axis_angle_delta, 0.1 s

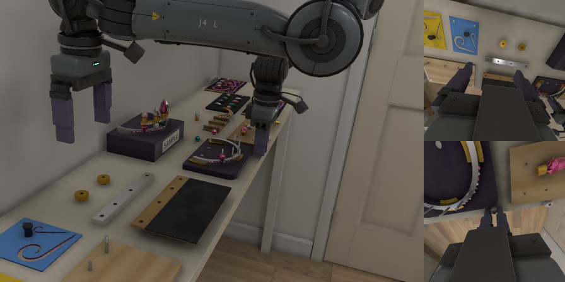R 193 -133 839, 0 0 -100, 0 -100 0, 14. L 426 269 991, 0 0 -100, 0 -100 0, 94. Base. Camera 29 817 1247, 27 -88 -38, -94 -33 8

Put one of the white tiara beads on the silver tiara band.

right position: 0.1 0.2 2.0; gripper: 0.0
left position: 0.0 0.0 0.0
